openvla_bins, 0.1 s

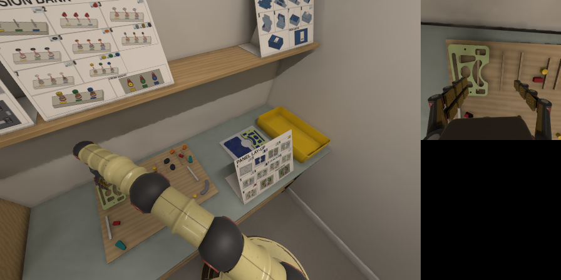R -517 220 844, 0 63 77, 79 -47 39, 112. Base. Camera 903, 1 -64 -77

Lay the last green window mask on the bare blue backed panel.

128 128 128 128 128 128 217 120 137 128
